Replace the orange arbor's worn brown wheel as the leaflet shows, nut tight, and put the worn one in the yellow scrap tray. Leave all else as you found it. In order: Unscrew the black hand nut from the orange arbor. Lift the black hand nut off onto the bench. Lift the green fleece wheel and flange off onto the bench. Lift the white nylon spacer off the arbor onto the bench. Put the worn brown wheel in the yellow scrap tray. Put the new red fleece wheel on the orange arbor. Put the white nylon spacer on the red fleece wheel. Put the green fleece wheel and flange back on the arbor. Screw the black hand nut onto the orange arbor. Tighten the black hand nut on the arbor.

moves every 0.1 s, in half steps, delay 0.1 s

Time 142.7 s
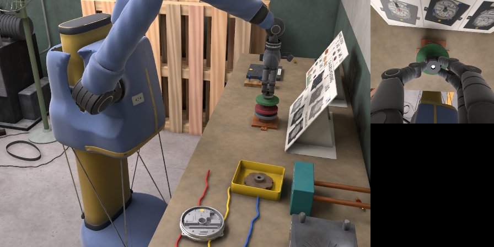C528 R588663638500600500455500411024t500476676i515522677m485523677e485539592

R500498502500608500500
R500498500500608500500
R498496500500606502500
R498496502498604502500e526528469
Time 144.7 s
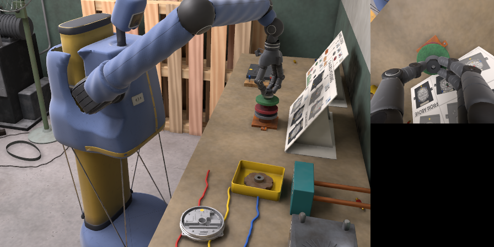C528 R587663637500600500592500540024t500476676i515523677m485524677e508569561

R500498504500590500500
R500498504500584500500e508512499
R500496504500552500500
R498496504498518500500
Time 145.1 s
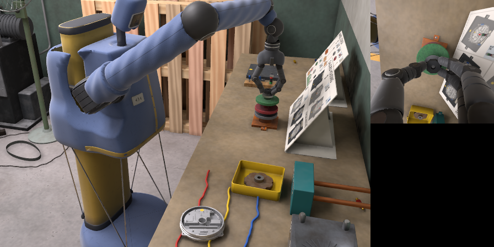C528 R587663638500600500599500484024t500476676i515523677m485524677e510571560

hold
hold
Rt500513495i500489496m500489497e495490505
R498496502500496500500t500505498i500496499m500496499e489480511
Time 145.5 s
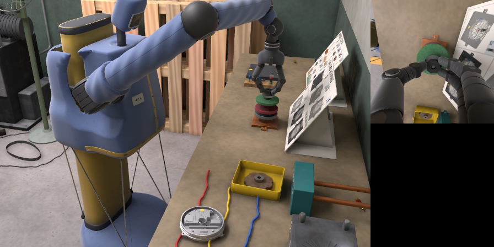C528 R587663638500600500598500483024t500476676i515523678m485524677e509570561

R498496502500484500500t500499500i500501500m500501500e486478512
R498498502502466500500t500498500i500502500m500502500
R498498502500438500500t500497500i500502500m500503500
R500498500500414500500t500496500i500503500m500504500
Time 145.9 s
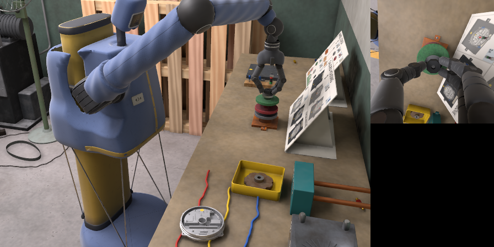C528 R587663637500600500599500511030t500474676i515526678m485526678e506566563

R500498502500406500500t500494500i500506500m500506500
R500498500500406500500i500505500m500504500e486476516
R498498500500406500500
R498498502500404500500
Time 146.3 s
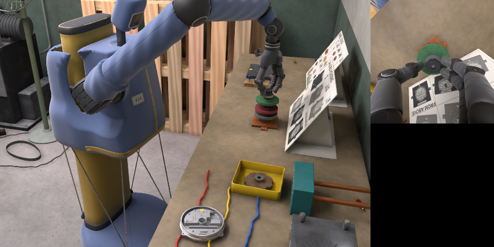C528 R587663637500600500566500575041t500468676i515531678m485531678e502560566

R502498502500404500500e483474524
R502498502500400500500
R502496502500400500500e478470528
R502496500500400500500
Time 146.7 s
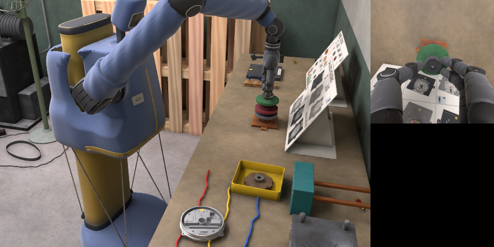C528 R587663637499600500496500600041t500468676i515531678m485532678e498553572

R500498500500400498500
R500498502500400498500e478474530
R501498504500400500500
R501498506500400500500e479474538
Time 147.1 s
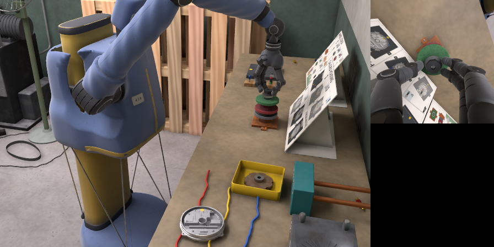C528 R587663637499600500427500568041t500468676i515531678m485532678e493547579

R501498504502402500500
R500496504502402500500
R500496502500400498500e479476538
R500498504500400498500
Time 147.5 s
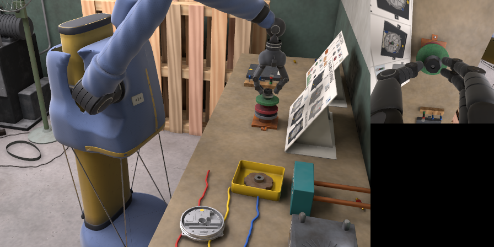C528 R588663637499600500400499497041t500468676i515531678m485532678e487541588

R497498506500400500500
R498498504500402500500e481484542
R500498502502432498500
R500498502502472498500
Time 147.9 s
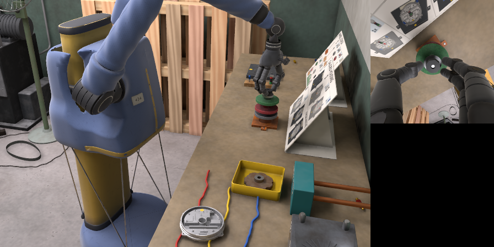C528 R588663638500600500424500435041t500468676i515531678m485532678e483537597

hold
hold
Ri500499500m500499500
R498498502498502500500t500509500i500490500m500490500e509506493
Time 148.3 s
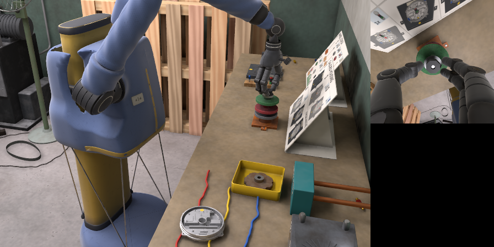C528 R588663638500600500426500433041t500468676i515531678m485532678e483537596

Rt500511500i500488500m500488500e514508488
R500498502500504500500t500510501i500490500m500489500
R500498502500516500500t500505498i500497498m500496498e520516472
R500498502500534500500t500515493i500490495m500488495e527526459
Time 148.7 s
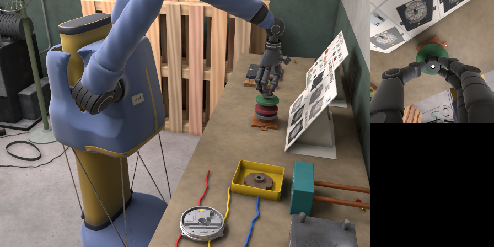C528 R588663638500600500422500438027t500474677i515523679m485524679e485539592

R500500500500562500500t500525487i500482491m500480491
R498498500500584500500i500481493
R498496500500594500500t500526489i500480493m500478492
R498496500498596502500
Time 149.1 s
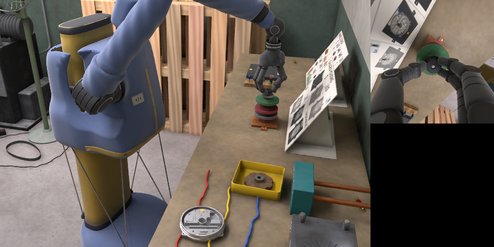C528 R588663637500600501400500492024t500476675i515522677m485524677e490545582

R498496502498596502500
R498496502500596500500e524528471
R496496501500596500500
R496496501498594500500
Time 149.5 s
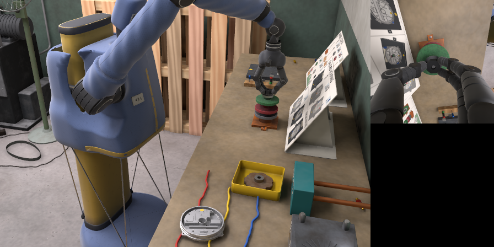C528 R588663637500600501421500561024t500476676i515521677m485523677e495551574

R496496501498588500500
R496496501500582500500e518520484
R498498502500584500500e513514492
R496498503500590500500
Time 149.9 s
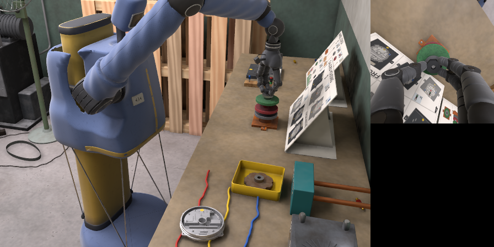C528 R587663637500600500476500597024t500476675i515522677m485524678e499555570

R496496503500594500500e522528483
R498498504500594502500
R498498504500580502500e515516496
R498496504498554500500e499496510
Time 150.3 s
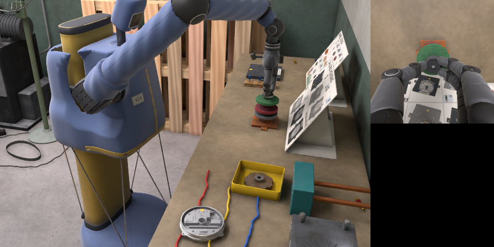C528 R587663637500600501543499590024t500476676i515522677m485524678e502560566

R498496504498538500500e497494510
R500496502500534500500
R500498500500528500500i500482493m500477491e506506499
R500498500500520500500
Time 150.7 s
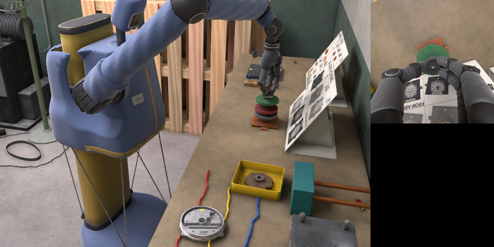C528 R586663637500600500565500576023t500477675i515520677m485524678e502560566

R500496500500514500500e499496506
R500496500500512500500
R500498500498512500500
R500498500500514500500
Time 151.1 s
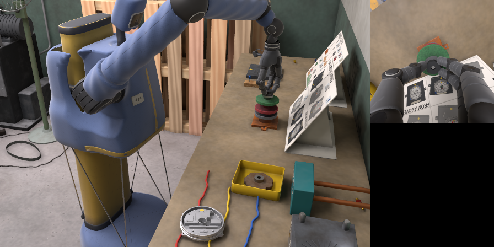C528 R586663638500600500572500569023t500477675i515520677m485524678e502559567

R500496500500514500500
R500496500500512500500
R502498500498512500500
R500498498498514500500e501500504
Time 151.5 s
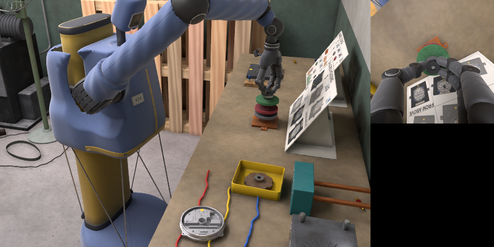C528 R586663638500600500578500563023t500477675i515520677m485524678e503560566

R500496498500514500500i500484494m500476491
R500498498500514500500e498496504
R500498498500514500500
R500496498500512500500e497494508
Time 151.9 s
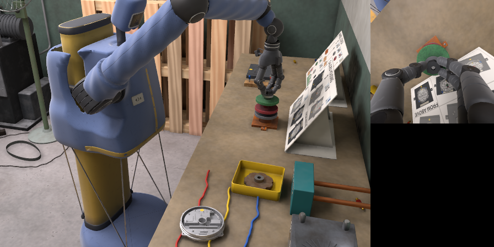C528 R586663638500600500584500555023t500477675i515519677m485525678e502559567

R500498502500496500500e502502502
hold
hold
hold
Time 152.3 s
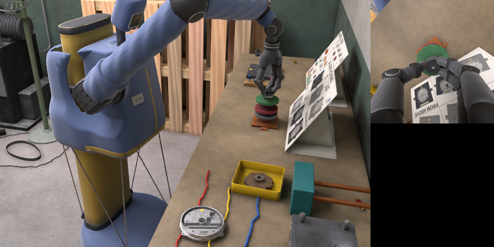C528 R586663638500600500582500557023t500477675i515519677m485525678e501559567

hold
Rt500517493i500490496m500483494
R498496502t500504499i500498499m500496499
R498494502t500499500i500501500m500501500
R500490502t500498500i500502500m500502500
R500478502t500497500i500503500m500502500
R498464502500500498500t500495500i500506500m500504500
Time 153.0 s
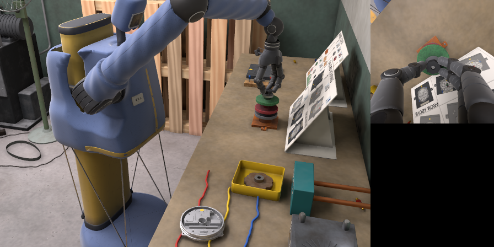C528 R586661638500600500583500556029t500474676i515523678m485528678e501558568

R492444501501500490500t500486501i500517500m500513500
R484426500500500480500t500479501i500523501m500520500
R460418495504500470500t500474500i500526500m500524499e425464436
R436416492507500463500t500482500i500518500m500517500e402466409
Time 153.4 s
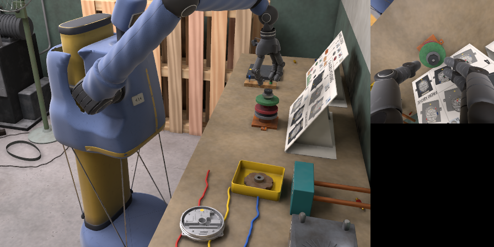C528 R582646637514599502582487556071t500453677i515545678m485547678e489551560

R413428485507500461500m500509500e394476396
R397448483506500465500m500503500e396486398
R407468486505500472500e412496416
R427484491504500482500e435502440
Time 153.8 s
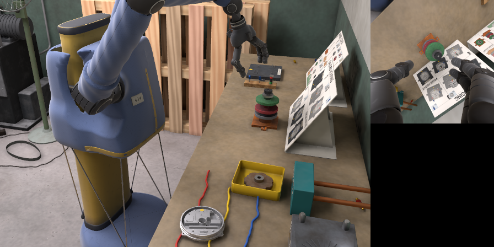C528 R563634633541591506575463555089t500443677i515555678m485555678e466547539

R452494496501500490500
R470496498501500494500
R484498500
hold
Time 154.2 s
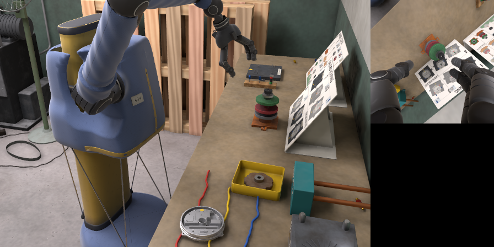C528 R555633632547588507572457554089t500443677i515555678m485555678e459547534

hold
hold
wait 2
R499498506
hold
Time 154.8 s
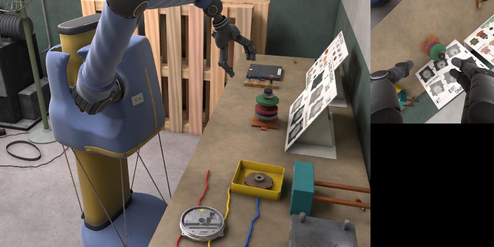C528 R555633632546588507573458554089t500443677i515555678m485555678e459547534

hold
hold
hold
hold
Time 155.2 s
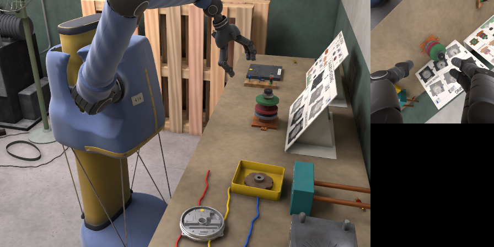C528 R555633632546588507573458554089t500443677i515555678m485556678e460547534

hold
hold
hold
hold
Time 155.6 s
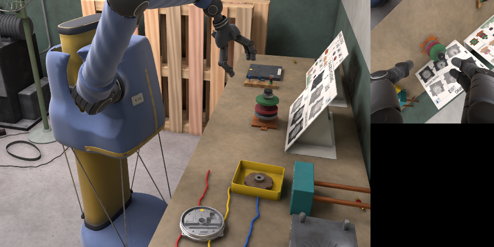C528 R555633632546588507573458554089t500443677i515555678m485556678e460547534

hold
hold
hold
hold
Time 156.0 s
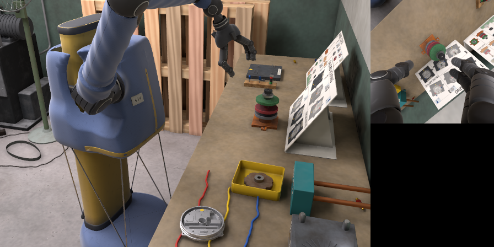C528 R555633632546588507573458554089t500443677i515555678m485556678e460547534

done
